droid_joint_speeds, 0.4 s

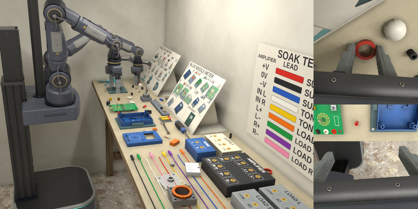R joints 6 -2 -2 121 -23 60 3, 321 -300 168, 0 0 -100, 0 -100 0, 110. L joints 6 61 0 53 -22 66 -37, 639 270 17, -1 0 -100, -64 -77 0, 34. Torso joints 478. Base. Camera -88 -1841 646, 36 87 -34, 93 -38 3

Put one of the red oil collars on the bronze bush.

[0.00, 0.00, 0.00, 0.00, 0.00, 0.00, 0.00, 0.00, -0.11, -0.27, 0.02, -0.09, 0.03, 0.38, -0.01, 1.00, 0.000, 0.000, 0.000, 0.000]
